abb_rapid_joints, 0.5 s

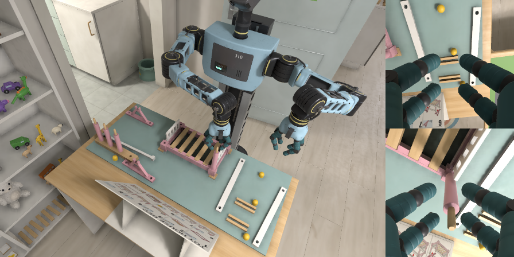R joints 92 -7 -89 68 90 -90 -45, 451 120 200, 2 2 -100, -50 86 1, 25, tips 19 -21 130, 19 20 129, -19 20 130, -19 -20 130. L joints 94 73 -71 106 98 -112 -64, 423 356 318, 0 0 -100, 15 99 0, 19, tips 19 17 131, 19 -17 131, -19 -18 131, -19 18 131. Torso joints 697. Base. Camera 1044 308 961, -60 -31 -74, -50 86 5
T_ROB_R: MoveAbsJ [91.9,-7.4,-89.2,67.7,90.4,-89.8,-45.0], vmax, fine, tool0;
T_ROB_R: g_MoveTo 24.7;
T_ROB_R: Set_thumb [18.6,-21.1,129.8];
T_ROB_R: Set_index [18.6,19.8,129.4];
T_ROB_R: Set_middle [-18.6,19.9,129.6];
T_ROB_R: Set_ring [-18.6,-19.6,129.7];
T_ROB_L: MoveAbsJ [94.4,73.4,-70.8,106.3,98.2,-111.9,-63.8], vmax, fine, tool0;
T_ROB_L: g_MoveTo 18.6;
T_ROB_L: Set_thumb [18.7,17.4,130.9];
T_ROB_L: Set_index [18.6,-17.3,130.7];
T_ROB_L: Set_middle [-18.6,-17.7,130.9];
T_ROB_L: Set_ring [-18.6,17.7,130.8];
Set_torso [697.5];
Set_base [0.0,0.0,0.0];

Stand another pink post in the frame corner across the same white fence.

T_ROB_R: MoveAbsJ [98.7,9.8,-82.9,76.7,96.1,-99.0,-37.7], vmax, fine, tool0;
T_ROB_R: g_MoveTo 34.2;
T_ROB_R: Set_thumb [18.6,-25.3,130.6];
T_ROB_R: Set_index [18.6,25.2,130.4];
T_ROB_R: Set_middle [-18.6,25.3,130.6];
T_ROB_R: Set_ring [-18.6,-25.1,130.7];
T_ROB_L: MoveAbsJ [94.3,73.4,-70.8,106.3,98.1,-111.8,-63.7], vmax, fine, tool0;
T_ROB_L: g_MoveTo 18.7;
T_ROB_L: Set_thumb [18.7,17.7,131.0];
T_ROB_L: Set_index [18.6,-17.2,130.7];
T_ROB_L: Set_middle [-18.6,-18.0,131.0];
T_ROB_L: Set_ring [-18.6,18.1,130.9];
